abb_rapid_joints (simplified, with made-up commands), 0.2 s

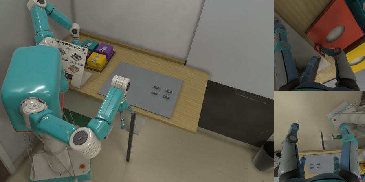R joints 89 69 -60 108 -72 103 143, 416 -260 1136, 0 0 -100, -15 99 0, 126, tips 0 -73 124, 73 0 123, 0 73 123, -72 0 123. L joints 51 129 -90 126 -78 49 65, 190 562 933, -2 -1 -100, 47 88 -2, 22, tips 0 18 123, 96 0 109, 0 -18 124, -95 0 109. Torso joints 466. Base. Camera 298 -966 2023, 19 69 -70, 98 -18 9
T_ROB_R: MoveAbsJ [89.3,68.9,-59.9,108.0,-72.3,102.8,143.0], v10, fine, tool0;
T_ROB_R: g_MoveTo 126.1;
T_ROB_R: Set_thumb [0.0,-72.6,123.6];
T_ROB_R: Set_index [72.6,0.0,123.1];
T_ROB_R: Set_middle [0.0,73.0,123.4];
T_ROB_R: Set_ring [-72.3,0.0,123.2];
T_ROB_L: MoveAbsJ [51.3,128.8,-89.9,125.5,-78.1,49.5,65.0], v10, fine, tool0;
T_ROB_L: g_MoveTo 22.4;
T_ROB_L: Set_thumb [0.0,17.7,123.0];
T_ROB_L: Set_index [95.7,0.0,109.0];
T_ROB_L: Set_middle [0.0,-18.1,123.5];
T_ROB_L: Set_ring [-95.5,0.0,109.3];
Set_torso [466.5];
Set_base [0.0,0.0,0.0];

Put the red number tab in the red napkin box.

T_ROB_R: g_MoveTo 125.7;
T_ROB_R: Set_thumb [0.0,-72.5,123.6];
T_ROB_R: Set_index [72.1,0.0,123.2];
T_ROB_R: Set_middle [0.0,72.5,123.6];
T_ROB_R: Set_ring [-72.0,0.0,123.4];
T_ROB_L: MoveAbsJ [52.0,130.8,-88.4,125.9,-76.0,51.8,63.4], v80, fine, tool0;
T_ROB_L: g_MoveTo 22.8;
T_ROB_L: Set_index [95.8,0.0,108.7];
T_ROB_L: Set_middle [0.0,-18.2,123.5];
T_ROB_L: Set_ring [-96.3,0.0,108.5];
Set_base [-0.2,0.0,0.0];
